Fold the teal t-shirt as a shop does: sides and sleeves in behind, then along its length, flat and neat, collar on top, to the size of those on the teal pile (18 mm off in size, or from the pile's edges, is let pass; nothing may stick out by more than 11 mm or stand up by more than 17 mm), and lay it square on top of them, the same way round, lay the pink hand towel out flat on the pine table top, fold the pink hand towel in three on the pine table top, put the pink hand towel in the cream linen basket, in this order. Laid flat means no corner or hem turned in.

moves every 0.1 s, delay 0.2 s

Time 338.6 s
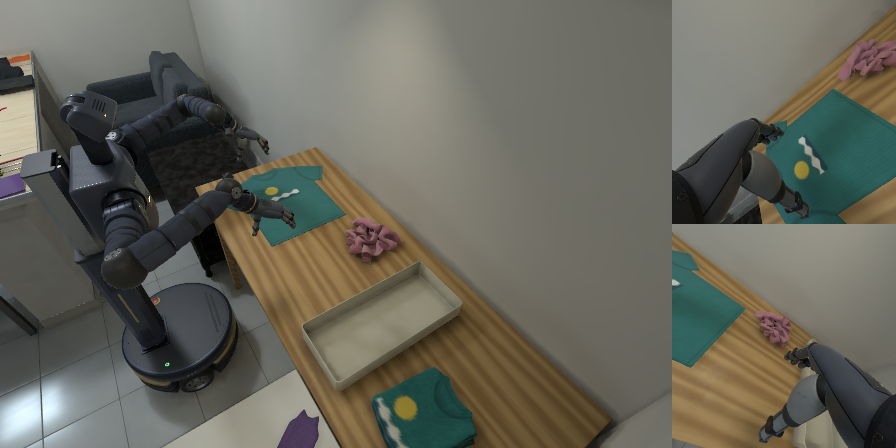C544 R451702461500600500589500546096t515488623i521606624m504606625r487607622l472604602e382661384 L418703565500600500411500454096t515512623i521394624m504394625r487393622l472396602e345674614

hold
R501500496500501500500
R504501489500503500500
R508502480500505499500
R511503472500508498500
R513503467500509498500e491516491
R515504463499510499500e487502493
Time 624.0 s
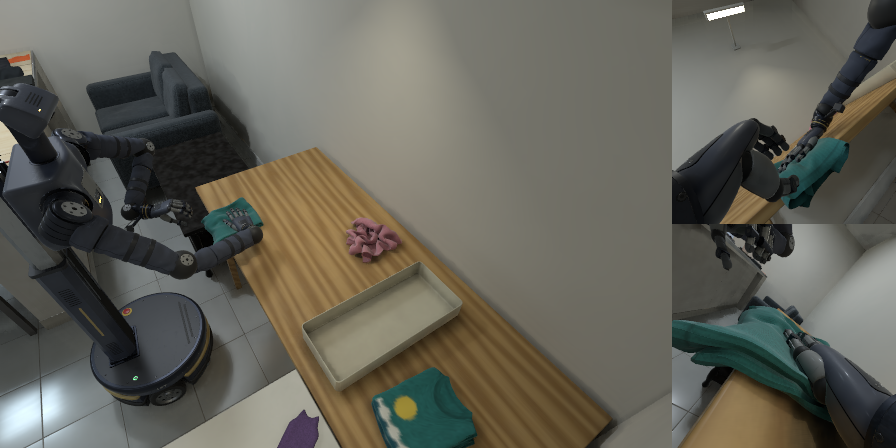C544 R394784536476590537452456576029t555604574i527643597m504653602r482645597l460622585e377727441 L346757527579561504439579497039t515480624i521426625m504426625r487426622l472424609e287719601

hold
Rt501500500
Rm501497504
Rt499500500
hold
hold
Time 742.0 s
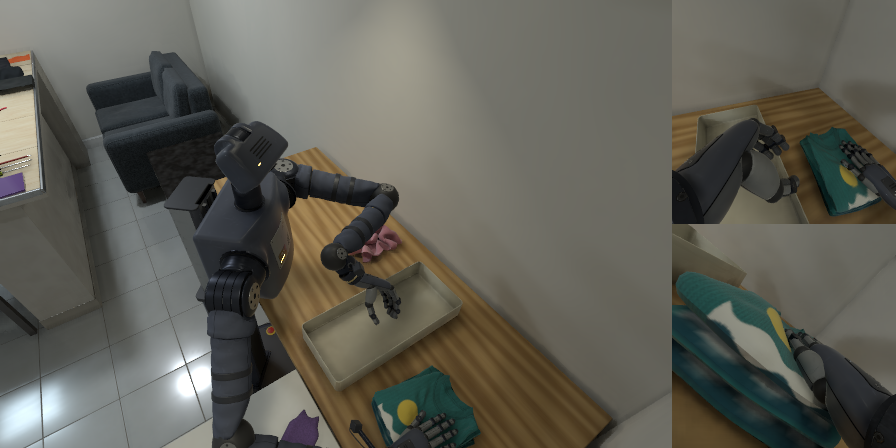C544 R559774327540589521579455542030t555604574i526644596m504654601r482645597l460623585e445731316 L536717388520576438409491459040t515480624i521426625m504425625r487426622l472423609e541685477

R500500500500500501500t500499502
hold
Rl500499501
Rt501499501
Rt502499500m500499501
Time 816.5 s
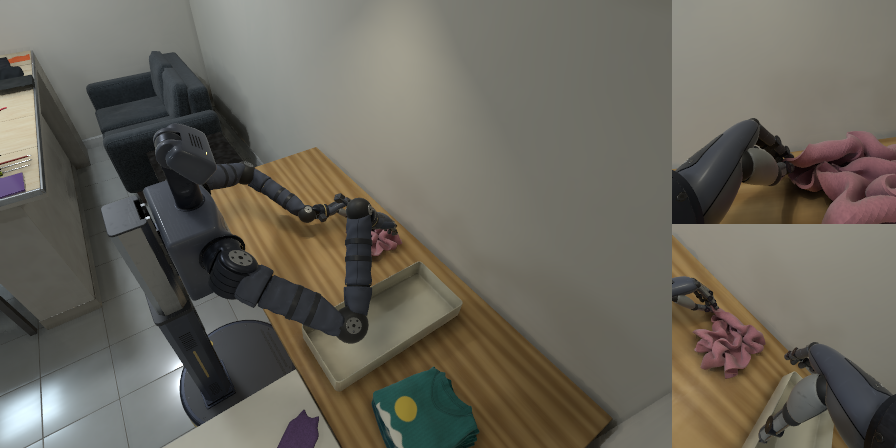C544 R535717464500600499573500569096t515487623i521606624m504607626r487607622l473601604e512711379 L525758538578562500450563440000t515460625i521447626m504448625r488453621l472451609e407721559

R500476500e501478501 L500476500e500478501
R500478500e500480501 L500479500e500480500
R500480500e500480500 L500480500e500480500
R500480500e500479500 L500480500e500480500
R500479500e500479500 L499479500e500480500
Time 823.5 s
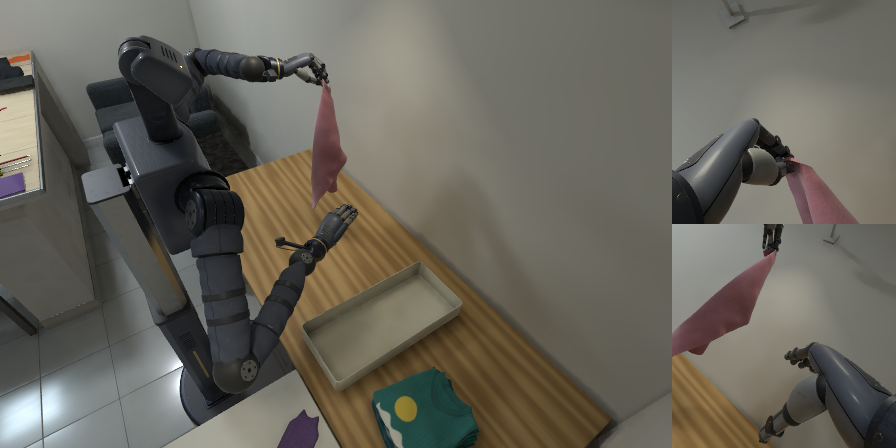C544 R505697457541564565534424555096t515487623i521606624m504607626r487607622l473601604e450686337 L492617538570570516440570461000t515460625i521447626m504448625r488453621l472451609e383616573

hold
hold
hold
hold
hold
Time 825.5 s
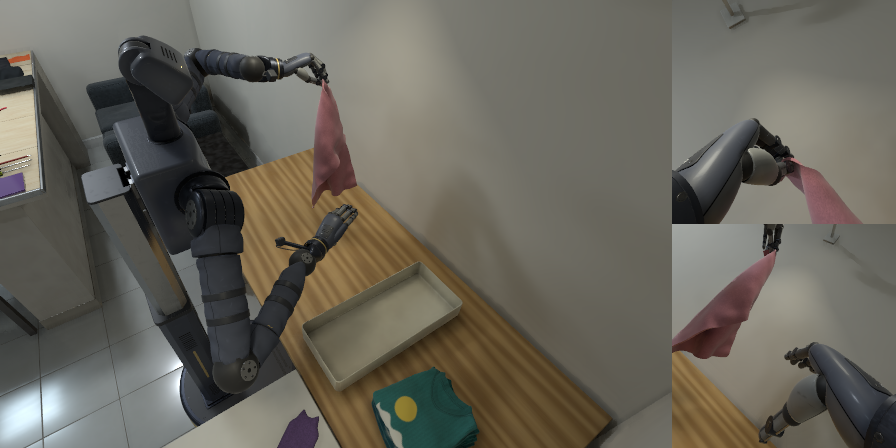C544 R505697457541564565534424555096t515487623i521606624m504607626r487607622l473601604e450686337 L492616538570570516440570461000t515460625i521447626m504448625r488453621l472451609e383616573

hold
hold
hold
hold
hold
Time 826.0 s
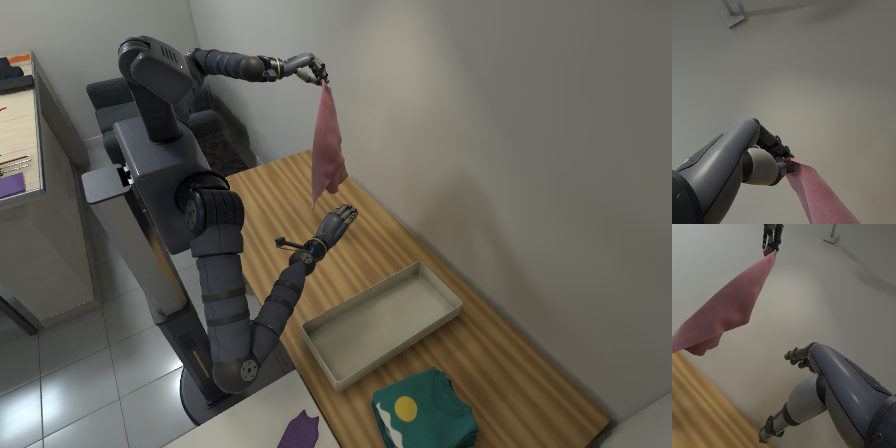C544 R505697457541564565534424555096t515487623i521606624m504607626r487607622l473601604e450686337 L492616538570570516440570461000t515460625i521447626m504448625r488453621l472451609e383616573

hold
hold
hold
hold
hold
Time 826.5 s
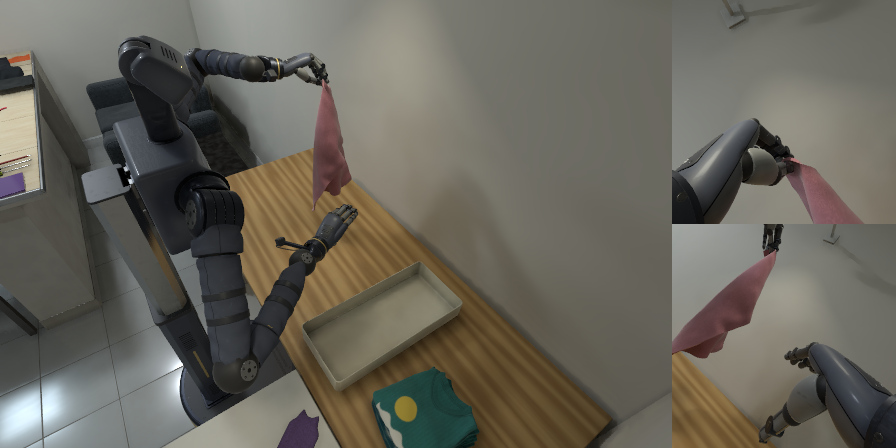C544 R505697457541564565534424555096t515487623i521606624m504607626r487607622l473601604e450686337 L492616538570570516440570461000t515460625i521447626m504448625r488453621l472451609e383616573

hold
hold
hold
hold
hold
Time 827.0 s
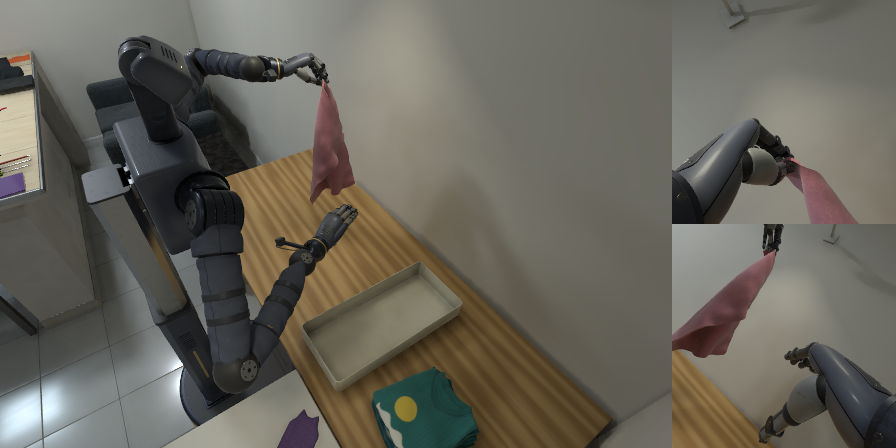C544 R505697457541564565534424555096t515487623i521606624m504607626r487607622l473601604e450686337 L492616538570570516440570461000t515460625i521447626m504448625r488453621l472451609e383616573

hold
hold
hold
hold
hold
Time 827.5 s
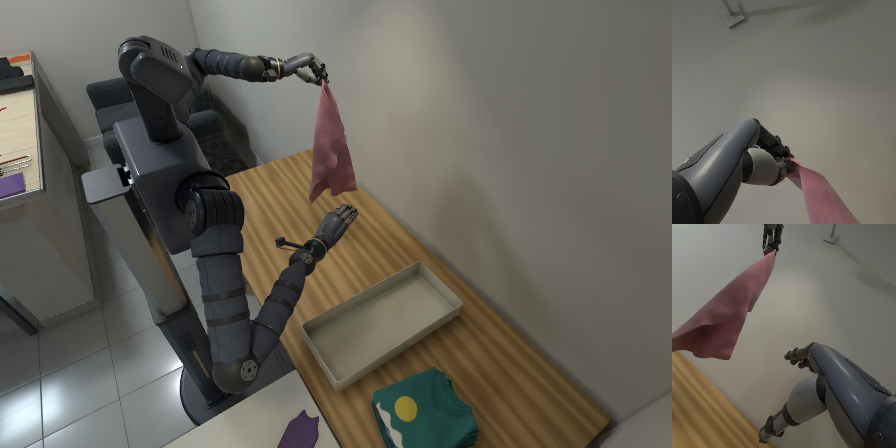C544 R505697457541564565534424555096t515487623i521606624m504607626r487607622l473601604e450686337 L492616538570570516440570461000t515460625i521447626m504448625r488453621l472451609e383616573

hold
hold
hold
hold
hold
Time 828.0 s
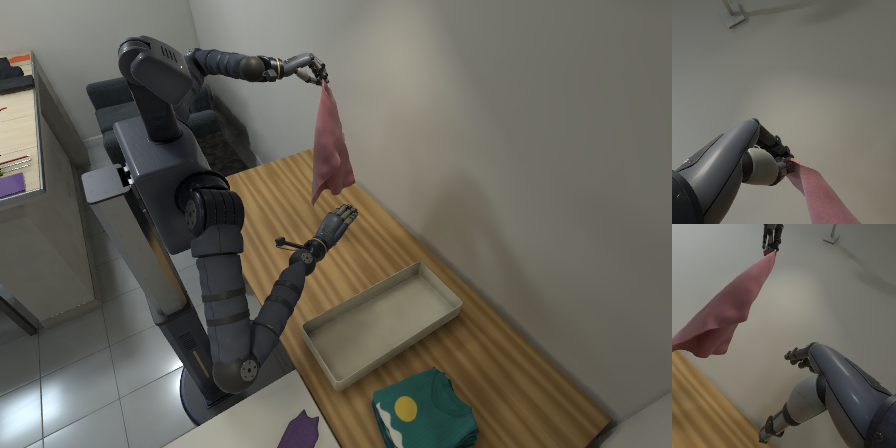C544 R505697457541564565534424555096t515487623i521606624m504607626r487607622l473601604e450686337 L492616538570570516440570461000t515460625i521447626m504448625r488453621l472451609e383616573

hold
hold
hold
hold
hold
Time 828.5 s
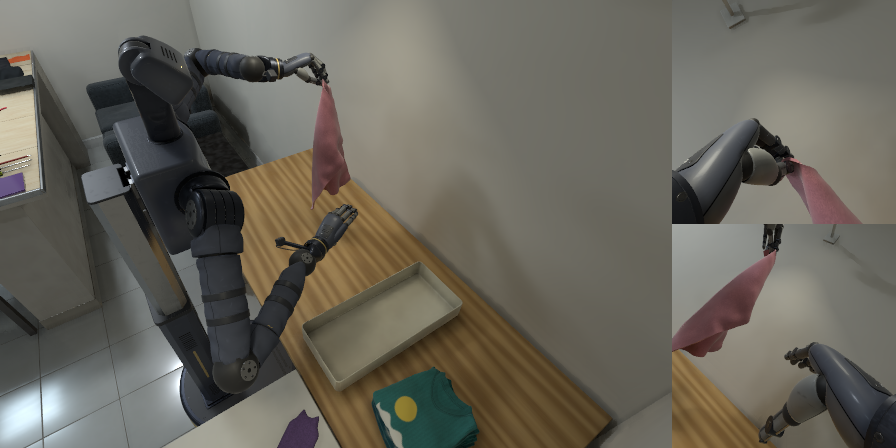C544 R505697457541564565534424555096t515487623i521606624m504607626r487607622l473601604e450686337 L492616538570570516440570461000t515460625i521447626m504448625r488453621l472451609e383616573

hold
hold
hold
hold
hold
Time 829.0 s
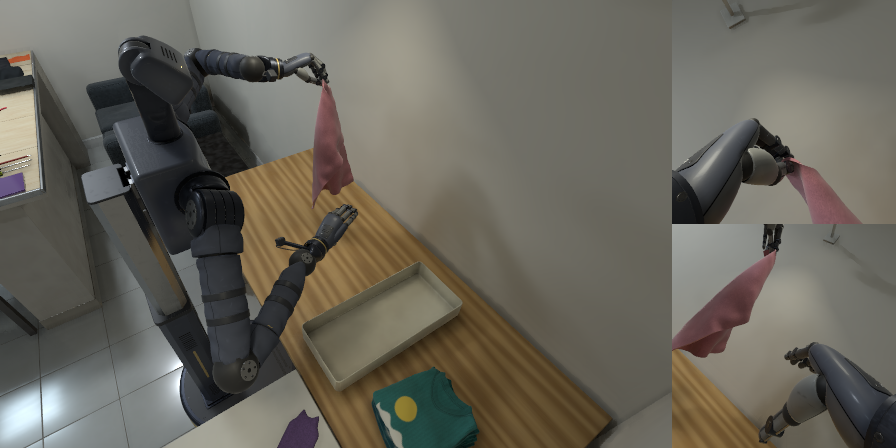C544 R505697457541564565534424555096t515487623i521606624m504607626r487607622l473601604e450686337 L492616538570570516440570461000t515460625i521447626m504448625r488453621l472451609e383616573

hold
hold
hold
hold
hold
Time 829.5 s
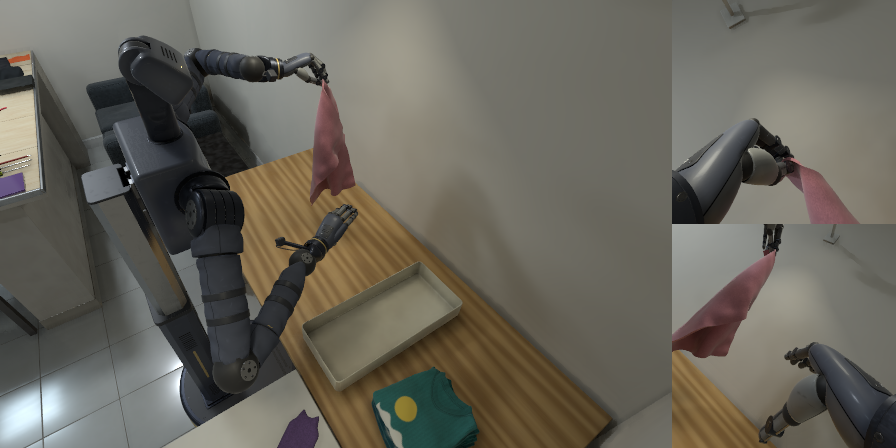C544 R505697457541564565534424555096t515487623i521606624m504607626r487607622l473601604e450686337 L492616538570570516440570461000t515460625i521447626m504448625r488453621l472451609e383616573

hold
hold
hold
hold
hold
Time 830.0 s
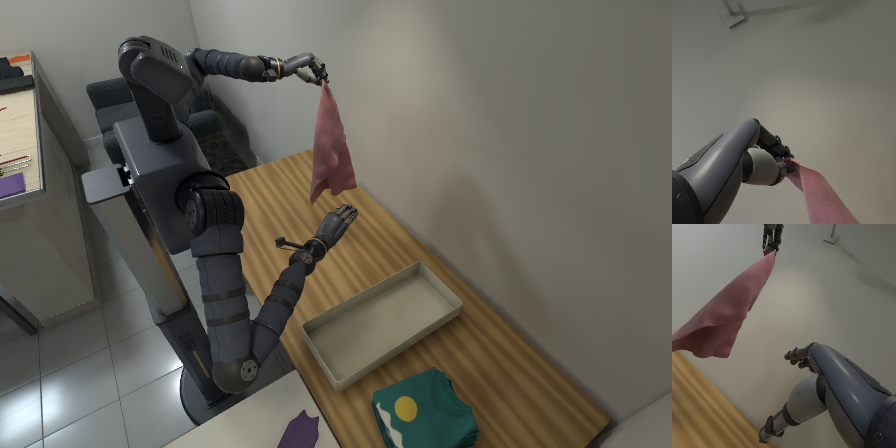C544 R505697457541564565534424555096t515487623i521606624m504607626r487607622l473601604e450686337 L492616538570570516440570461000t515460625i521447626m504448625r488453621l472451609e383616573

hold
hold
hold
hold
hold
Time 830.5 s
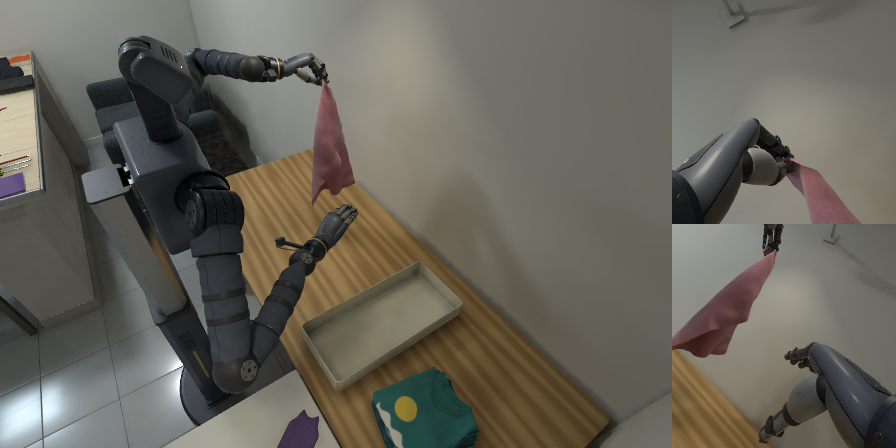C544 R505697457541564565534424555096t515487623i521606624m504607626r487607622l473601604e450686337 L492616538570570516440570461000t515460625i521447626m504448625r488453621l472451609e383616573

hold
hold
hold
hold
hold
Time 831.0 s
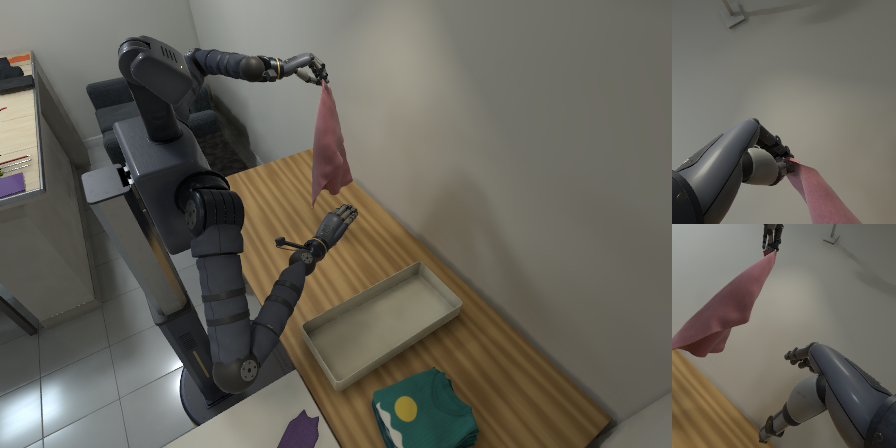C544 R505697457541564565534424555096t515487623i521606624m504607626r487607622l473601604e450686337 L492616538570570516440570461000t515460625i521447626m504448625r488453621l472451609e383616573

hold
hold
hold
hold
hold
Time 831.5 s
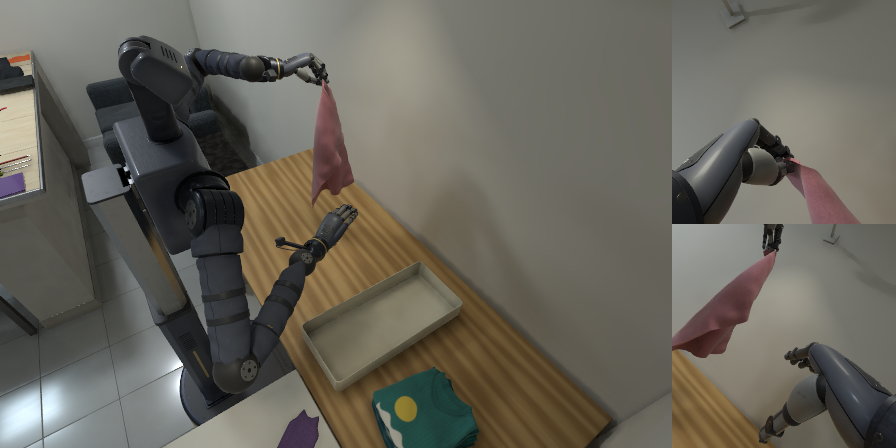C544 R505697457541564565534424555096t515487623i521606624m504607626r487607622l473601604e450686337 L492616538570570516440570461000t515460625i521447626m504448625r488453621l472451609e383616573

hold
hold
hold
hold
hold
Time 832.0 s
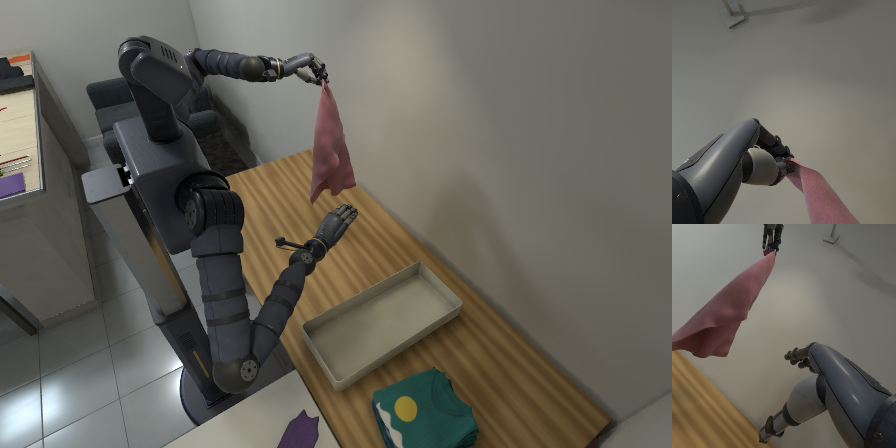C544 R505697457541564565534424555096t515487623i521606624m504607626r487607622l473601604e450686337 L492616538570570516440570461000t515460625i521447626m504448625r488453621l472451609e383616573

hold
hold
hold
hold
hold
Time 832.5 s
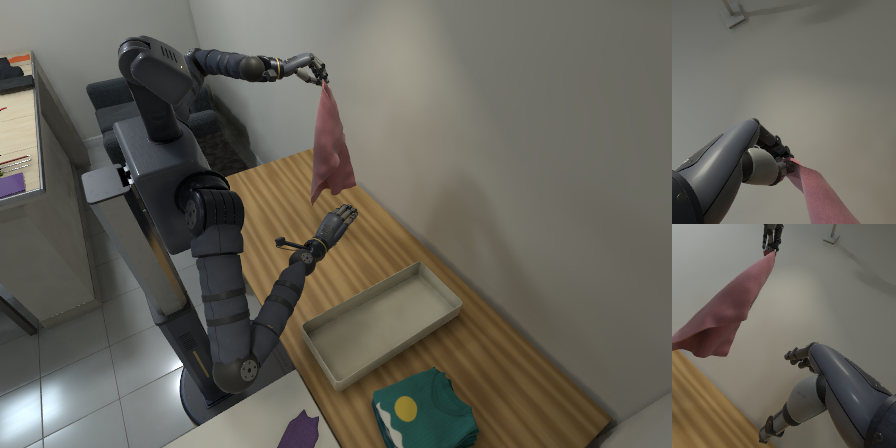C544 R505697457541564565534424555096t515487623i521606624m504607626r487607622l473601604e450686337 L492616538570570516440570461000t515460625i521447626m504448625r488453621l472451609e383616573

hold
hold
hold
hold
hold
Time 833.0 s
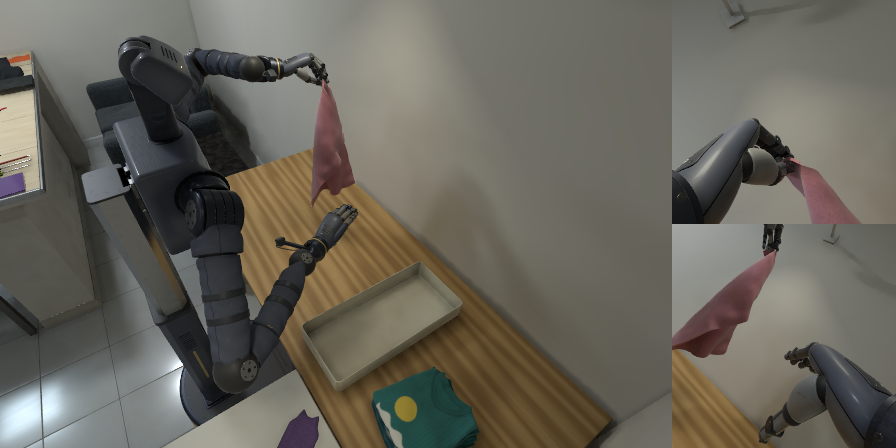C544 R505697457541564565534424555096t515487623i521606624m504607626r487607622l473601604e450686337 L492616538570570516440570461000t515460625i521447626m504448625r488453621l472451609e383616573

hold
hold
hold
hold
hold
hold
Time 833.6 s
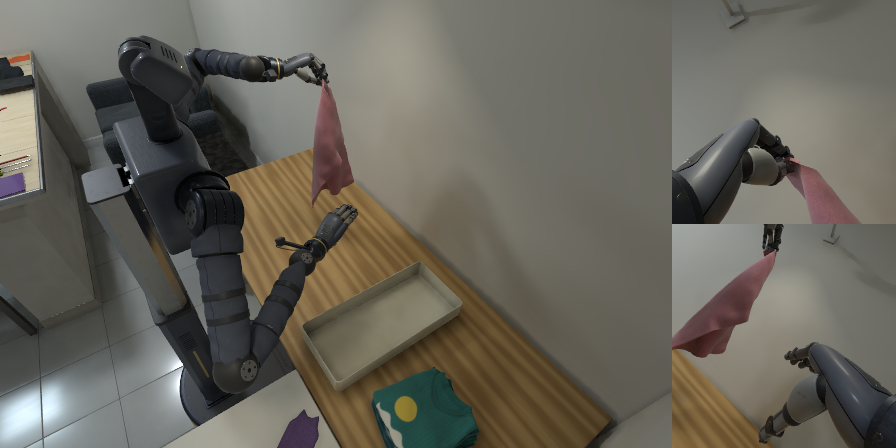C544 R505697457541564565534424555096t515487623i521606624m504607626r487607622l473601604e450686337 L492616538570570516440570461000t515460625i521447626m504448625r488453621l472451609e383616573

hold
hold
hold
hold
hold
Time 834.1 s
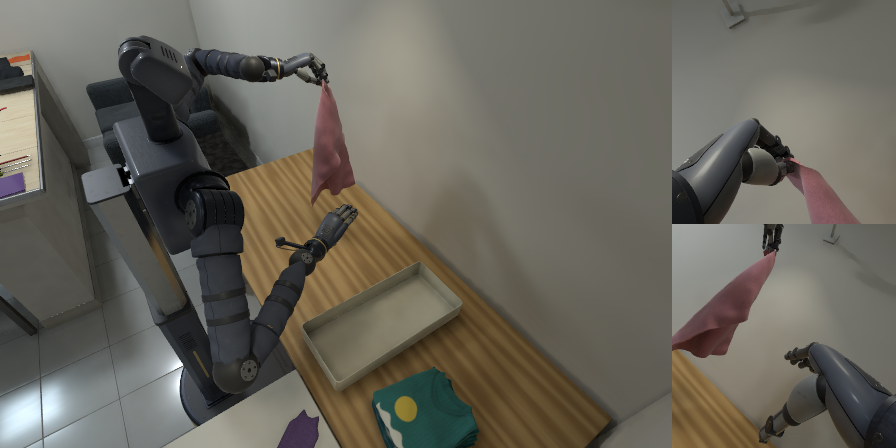C544 R505697457541564565534424555096t515487623i521606624m504607626r487607622l473601604e450686337 L492616538570570516440570461000t515460625i521447626m504448625r488453621l472451609e383616573

hold
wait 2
L500501500500500502500
L499502500500501503500
L499503500501502505500
L499505501501502507500
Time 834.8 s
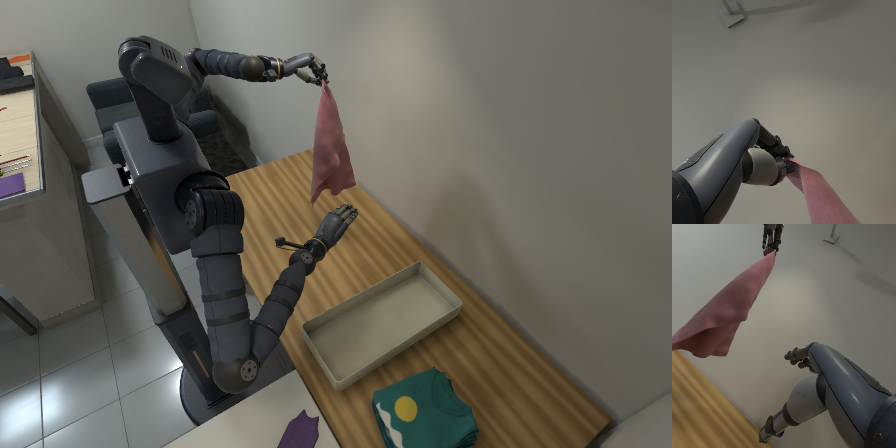C544 R505697457541564565534424555096t515487623i521606624m504607626r487607622l473601604e450686337 L492617538569570516439569461000t515460625i521447626m504448625r488453621l472451609e383615573

L499506500501502508500
L499506500501502509500
L499507500501502510500
L499507500501502510500
L499507501502502509500
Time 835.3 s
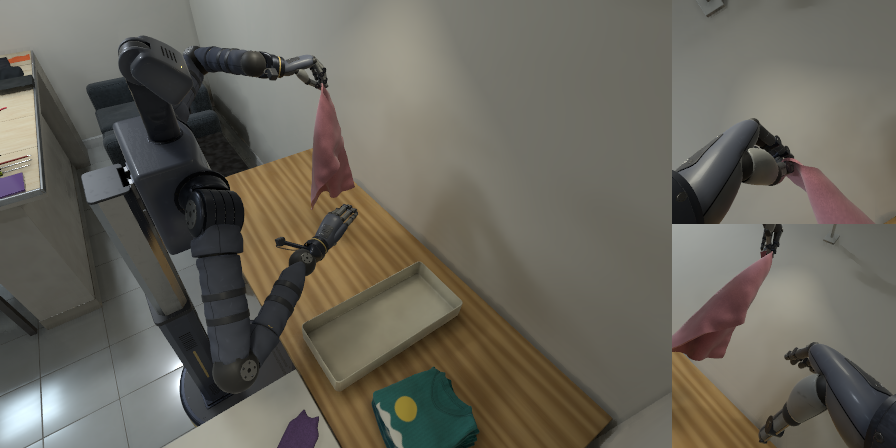C544 R505697457541564565534424555096t515487623i521606624m504607626r487607622l473601604e450686337 L491620538560579515429561465000t515460625i521447626m504448625r488453621l472451609e382613573

L499507500502502509500
L499507500501502510500
L499507500501503510500
L499507500501503509500
L499507500501502509500
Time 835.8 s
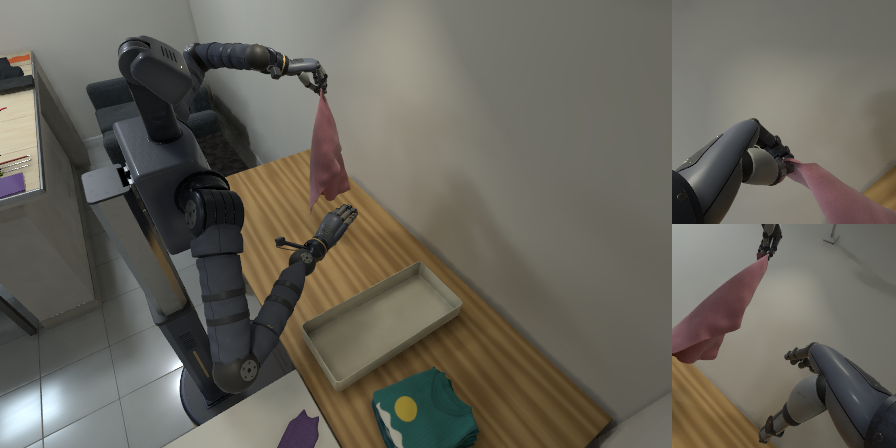C544 R505697457541564565534424555096t515487623i521606624m504607626r487607622l473601604e450686337 L490625538545588515417547469000t515460625i521447626m504449625r488453621l472451609e384611572

L499507501501502509500
L499507500502502509500
L499506500502502509500
L499507500501502510500e506493497
L500507500501502510500e508492496
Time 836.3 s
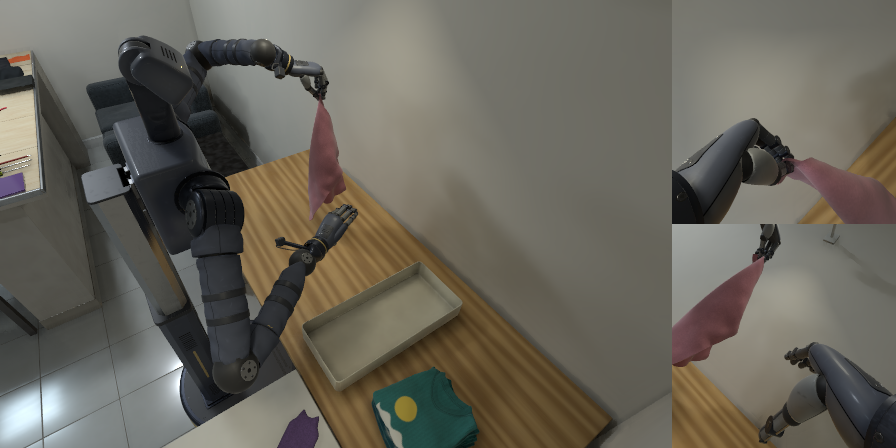C544 R505697457541564565534424555096t515487623i521606624m504607626r487607622l473601604e450686337 L489629539529594516409533474000t515460625i521447626m504449625r488453621l472451609e387609571

L500507500501502509500
L499507500501502509500
L499508501502502510500
L499508501502502510500m501511494
L499507500501502509500
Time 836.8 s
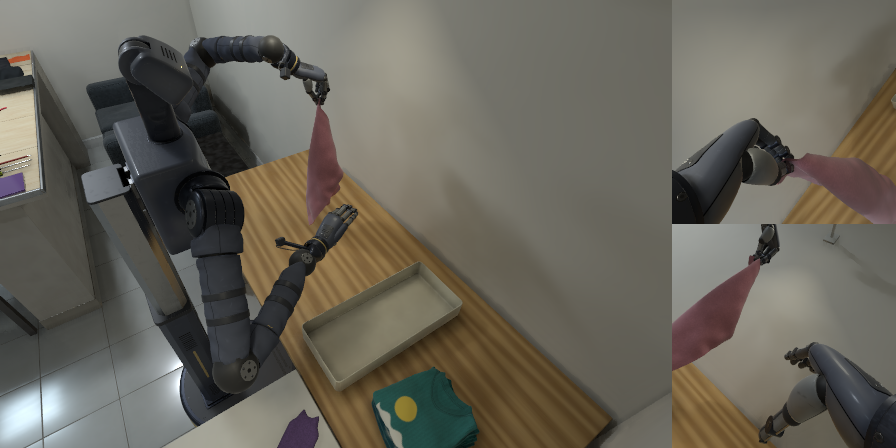C544 R505697457541564565534424555096t515487623i521606624m504607626r487607622l473601604e450686337 L488633539512598517404516479000t515459625i521447626m504449625r488453621l472451609e392606569

L499507500501503509500
L499508500501503509500
L500508500501502509500
L500508500502502510500
L499508500502502510500
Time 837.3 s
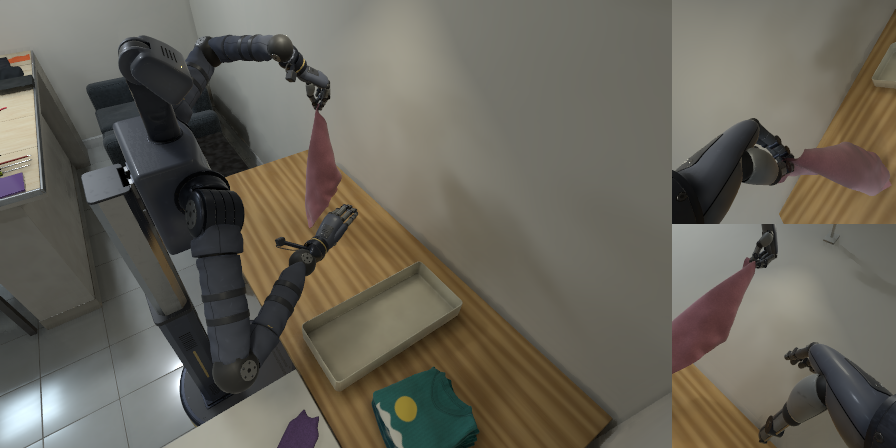C544 R505697457541564565534424555096t515487623i521606624m504607626r487607622l473601604e450686337 L487638539495598519401499484000t516459625i521447626m507449625r488453621l472451609e397605568

L499508500501502509500
L499507500501502508500
L499506500501502507500
L499505500501502506500
L500503500501501505500
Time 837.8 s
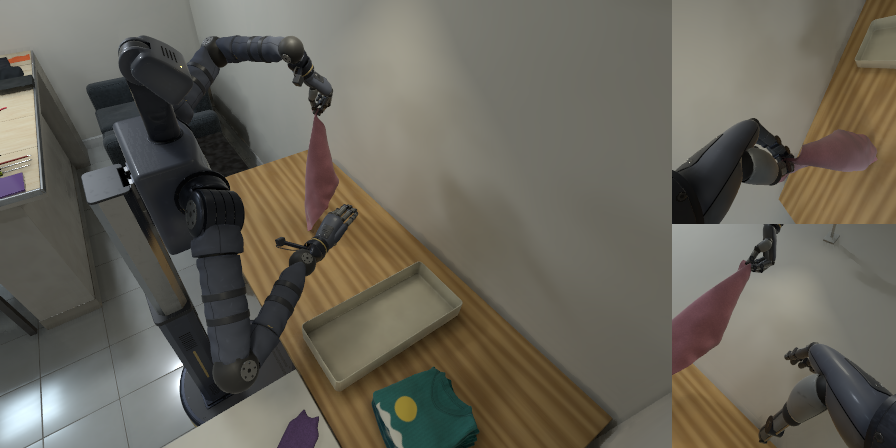C544 R505697457541564565534424555096t515487623i521606624m504607626r487607622l473601604e450686337 L486642539479595522403482487000t516459625i521447626m507448625r488453621l472451609e403604565

hold
L500500500
L499500500
hold
hold
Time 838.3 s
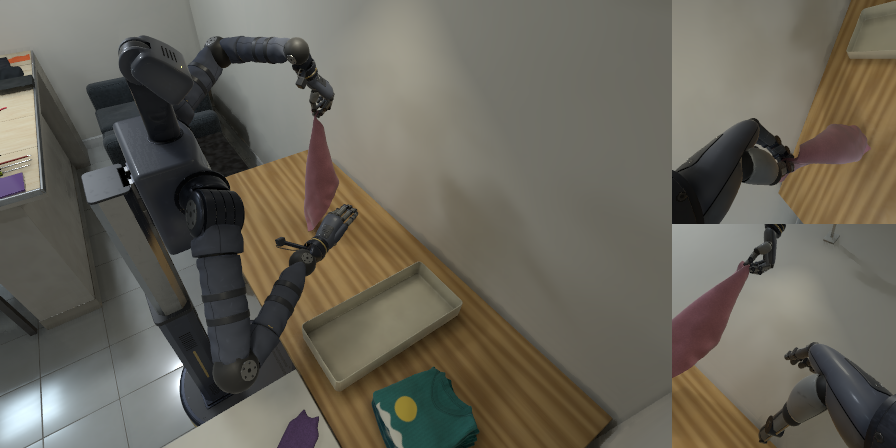C544 R505697457541564565534424555096t515487623i521606624m504607626r487607622l473601604e450686337 L485644539473593524404475489000t516459625i521447626m507448625r488453621l472451609e406604564

hold
hold
hold
hold
hold
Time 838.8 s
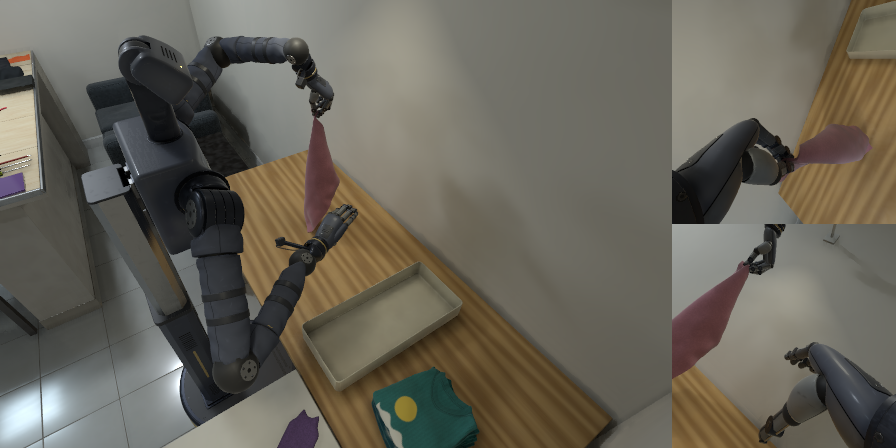C544 R505697457541564565534424555096t515487623i521606624m504607626r487607622l473601604e450686337 L485644539473593524404475488000t516459625i521447626m507448625r488453621l472451609e405604564

hold
hold
hold
hold
hold
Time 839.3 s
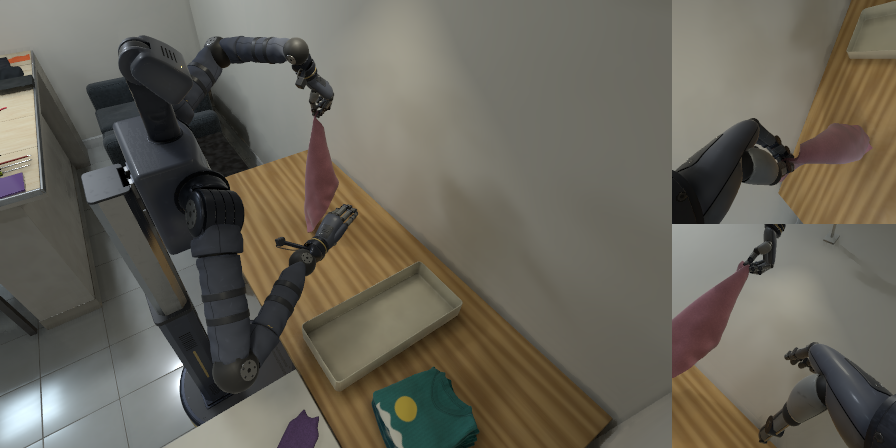C544 R505697457541564565534424555096t515487623i521606624m504607626r487607622l473601604e450686337 L485644539473593524404475488000t516459625i521447626m507448625r488453621l472451609e405604564

hold
hold
hold
hold
hold
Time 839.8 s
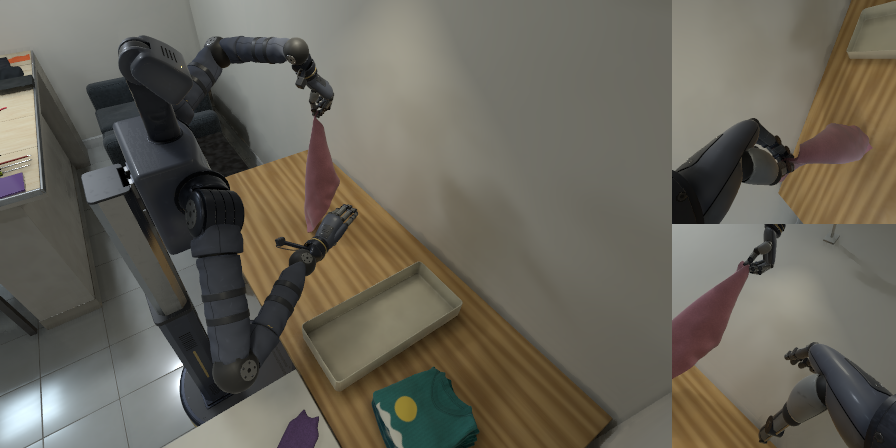C544 R505697457541564565534424555096t515487623i521606624m504607626r487607622l473601604e450686337 L485644539473593524404475488000t516459625i521447626m507448626r488453621l472451609e405604564

hold
hold
hold
hold
hold
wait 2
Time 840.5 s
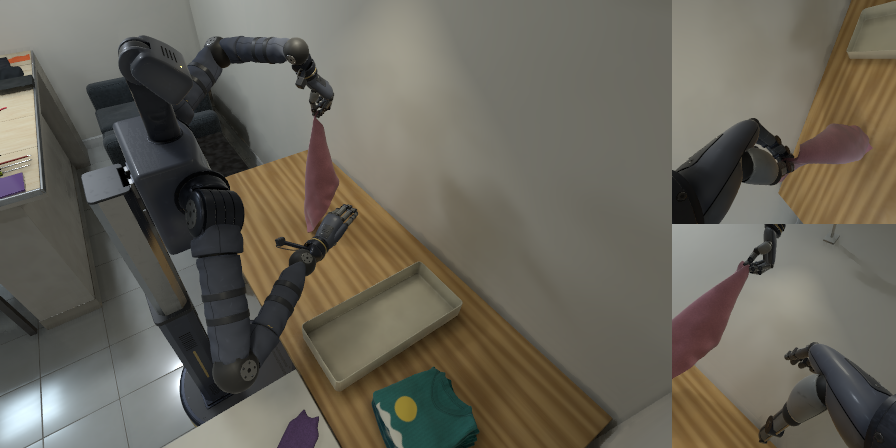C544 R505697457541564565534424555096t515487623i521606624m504607626r487607622l473601604e450686337 L485644539473593524404475488000t516459625i521447626m507448626r488453621l472451609e405604564

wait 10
Rt500503501i500499500m500499499r500499500l499501500
R500500500501500501500t500511501i500491501m500491499r500491500l499495503 L500499500499501499500
R500500501501500503500t500512501i500492501m500488499r500488500l499495502 L500498500499502498500
R500501502501501504500t500506500i500493500m499494500r500490500l500497501 L499496501498503498500
R500501502502501505500t500501500i500497500l500498501 L499495501497505497500
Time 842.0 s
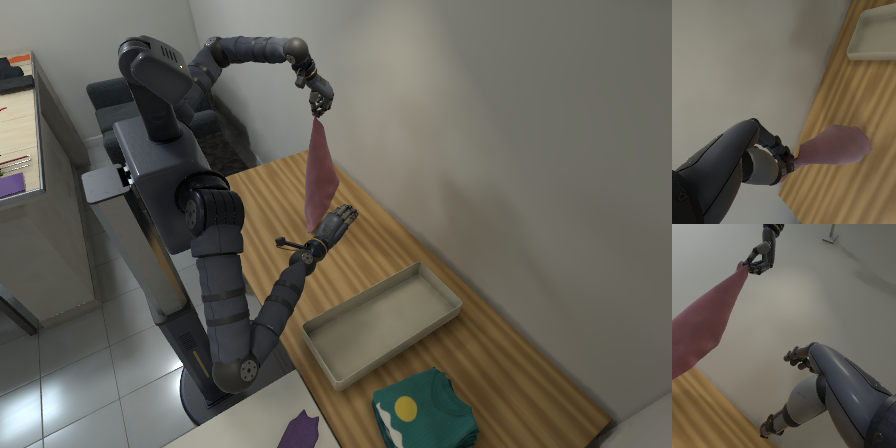C544 R505697457540564565535424554091t515495625i521600625m505601625r487601622l472599605e450686337 L485644539474594523403476490000t516459625i521447626m507448626r488453621l472451609e405604565

R500501502502501506500t500507501i500494501m500497501 L499494501497505496500
R500501502502501507500t500502500i500497500 L499494501497505496500
R500501502503501507500t500505500i500497500m500499500 L499494501496506496500e488502505
R500502501502501507500t500509500i500495500m500498499 L499494501496506495500
R500502502502501507500t500498500i500501500m500499500 L499494501496506495500
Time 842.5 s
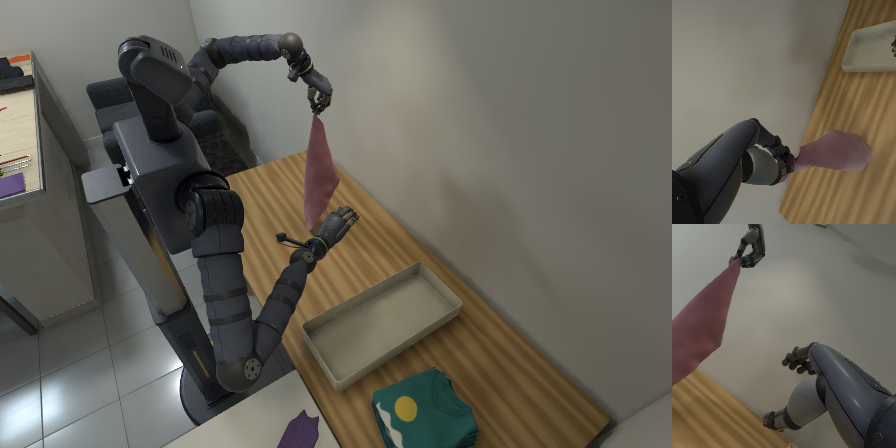C544 R505697458533566567545426551076t515502625i521592625m504594626r487594622l472595607e452686338 L485641540482596520402482499000t516459625i521447626m507448626r488453621l472451609e401606567

R500502502503501507500m500499500 L499494501496506496500
R500502502503501507500 L499494501496506496500
R501502502502501507500 L499494502496506496500
R501502502502501507500 L499495501496506495500
R500502501502501507500 L500494501496505495500
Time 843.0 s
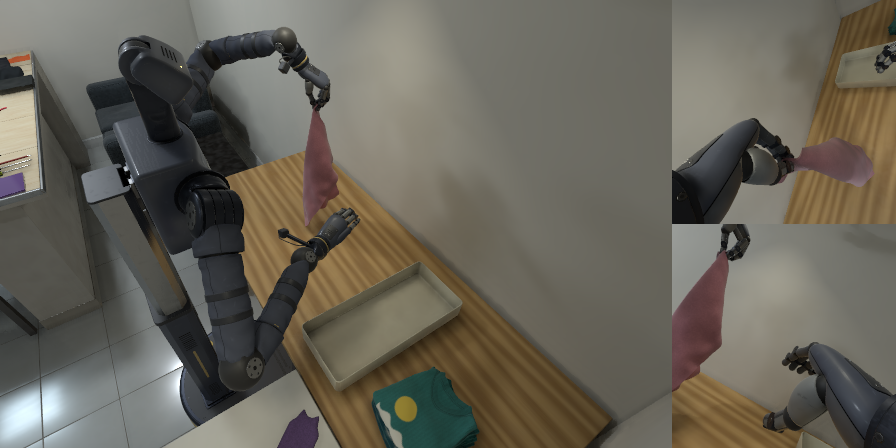C544 R505699460526567570556431546077t515501625i521593625m504593625r487594622l472595607e453687339 L485638540493599514401491512000t516459625i521447626m507448625r488453621l472451609e395608569

R500502502502501507500 L499494501496506496500
R500501502503501507500 L499494501496506496500
R501502502503501507500 L499494502496506496500
R501502502502501507500 L499495502496506496500
R500502502502501507500 L500495501496506495500
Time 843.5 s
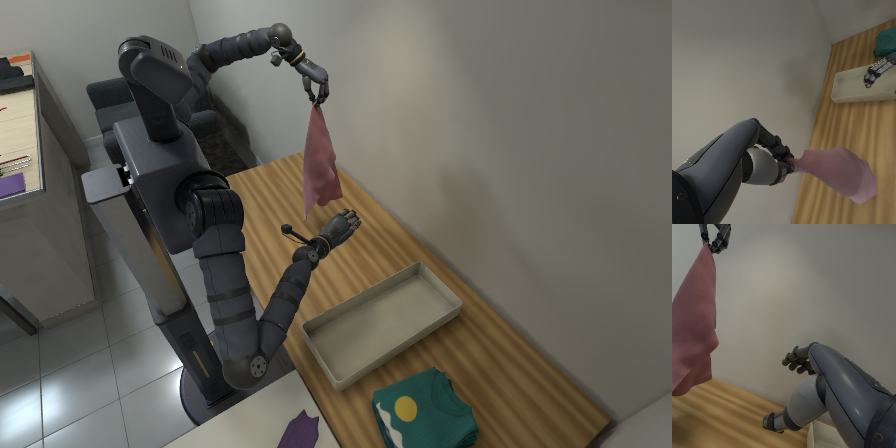C544 R505700461518567572566437542078t515500625i521593625m504593625r487594622l472595607e454687340 L485635541503600507403501523000t515459625i521447626m507448625r488453621l472451609e391612571

R500502502502501507500 L500495501497505495500
R500502501502501507500 L499494501497505496500
R500501501503501506500 L499494501496506496500
R500502502503501507500 L499494501496506495500
R500502502502501507500 L499494502496506495500
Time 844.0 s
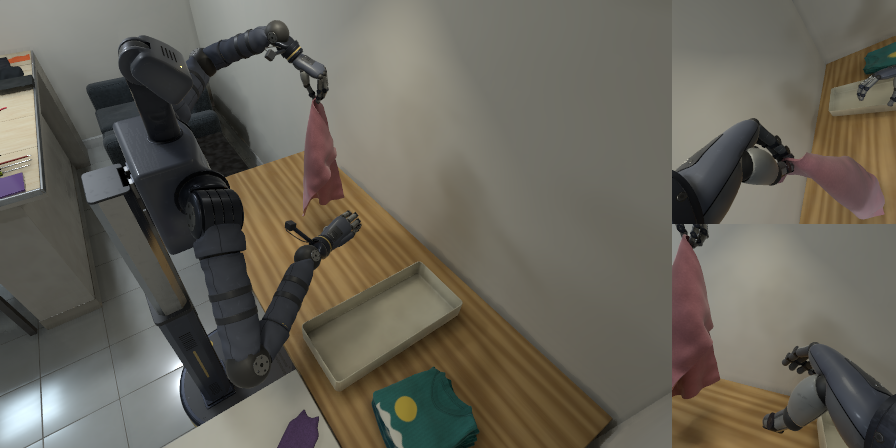C544 R505701462510566575574445538078t515500625i521593625m504593625r487594622l472595607e456687341 L485632541511599500406511533000t515459625i521447626m507448625r488453621l472451609e388615573

R501502502502501507500 L499495502496506496500
R501502502502501507500 L500495501496506496500
R500502502502501507500 L500495501496506496500
R500502502503501507500 L499494501496506496500
R500502501503501507500 L499494502497505495500
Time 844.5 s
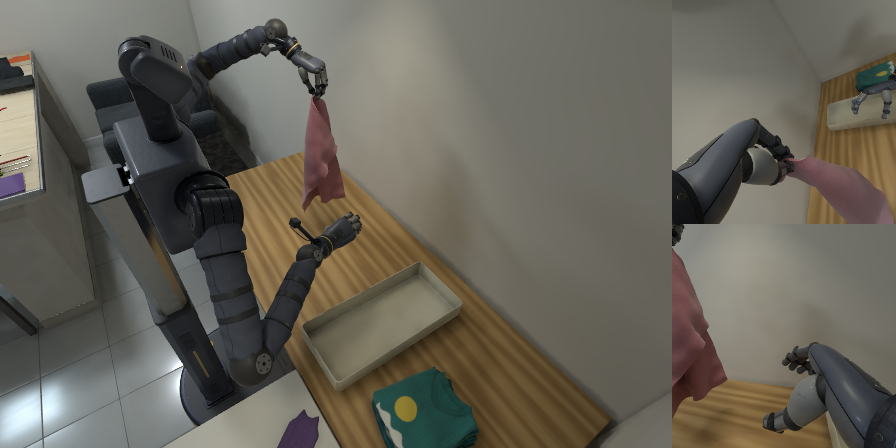C544 R505702463503563577582454534078t515500625i521593625m504593625r487594622l472595607e457688342 L485629542520598491412522543000t515459625i521447626m507448625r488453621l472451609e385619574

R500502501502501507500e504499500 L499494502497505495500
R500502502502501507500 L499495501496506496500e497504501
R500502502502501507500 L500495501496506496500e497504501
R500502502502501507500 L500495502496506495500
R501503502503501507500 L500495502496506496500
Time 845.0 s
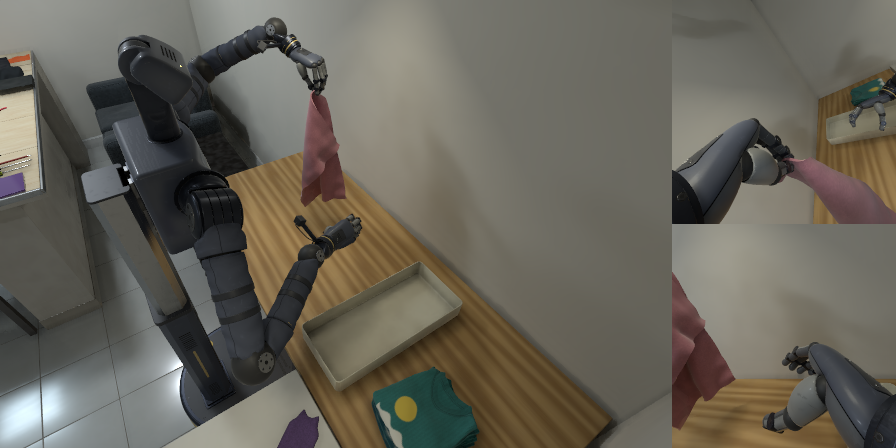C544 R505703464496559580588464531078t515500625i521593625m504593625r487594622l472595607e458688342 L485626542526595481420532550000t515459625i521447626m507448625r488453621l472451609e384622574

R501503502503501507500 L499494501496506496500
R500502502502501507500 L499495501496506496500
R500502502502501507500 L500495502496505495500
R500502502502501507500 L500495501496505495500
R500502502502501507500 L500495501497506496500
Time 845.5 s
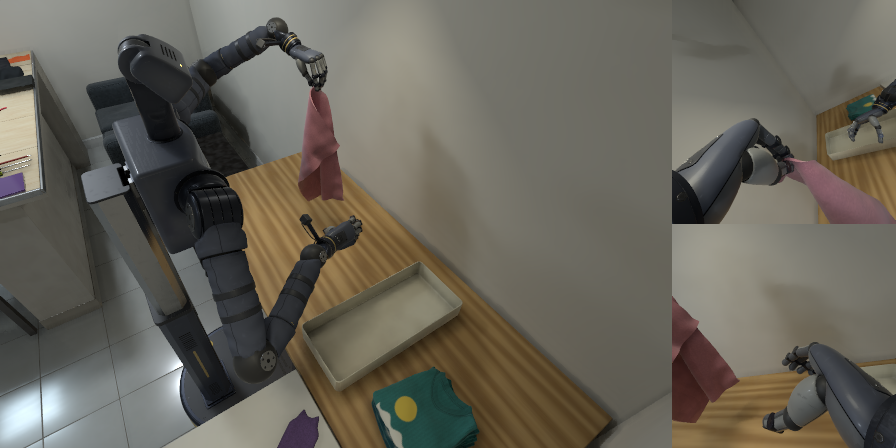C544 R505704466490555583593476528078t515500625i521593625m504593625r487594622l472595607e459689344 L485623543532590471429543556000t515459625i521447626m507448625r488453621l472451609e385625575

R500502501503501507500 L500495501497506496500
R500503501503501507500 L500494501496506496500
R500502502502501507500 L499494501496506496500
R500502502502501507500 L500495501496506495500
R500502502502501507500 L500496502496506495500
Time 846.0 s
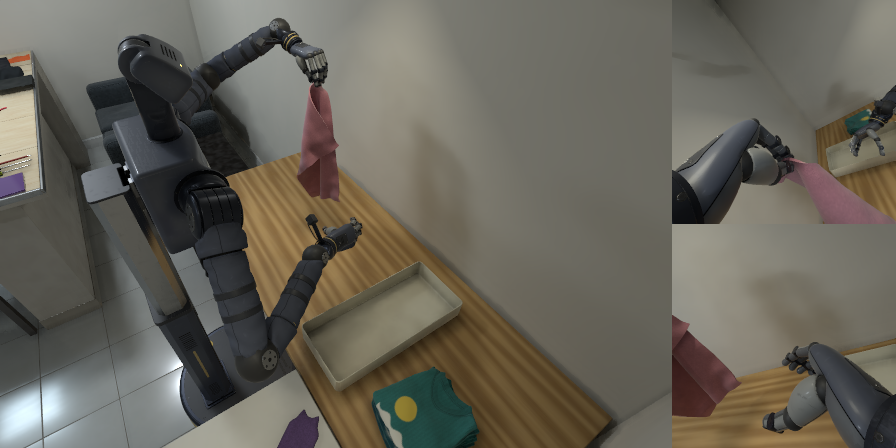C544 R505706467484549586596488525078t515500625i521593625m504593625r487594622l472595607e459689344 L486619543536585462439552560000t515459625i521447626m507448625r488453621l472451609e387628574

R500502502502501506500 L500496502497505496500
R500502501502501505500 L500495501497505497500
R500502501502501504500 L500496500498504498500
R500501501501501503500 L500498500498502498500
L499499500499501499500
